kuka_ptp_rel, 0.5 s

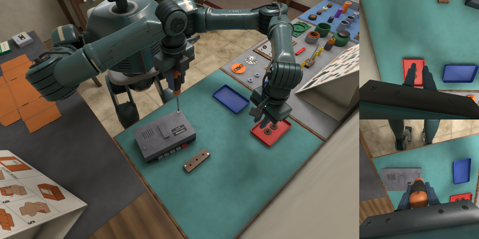R joints 114 3 -79 93 -65 100 -104, 327 67 221, -1 0 -100, -31 95 0, 31. L joints 105 49 -98 86 -80 94 -48, 512 285 111, 0 0 -100, -100 -9 0, 18. Torso joints 264. Base. Camera 756 -77 676, -53 18 -83, 39 92 -5

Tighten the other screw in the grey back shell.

R: PTP_REL {A1 -0.17, A2 0.45, A3 -1.12, A4 1.17, A5 -0.29, A6 -1.21, A7 5.10}
R: GRIP(0.5)
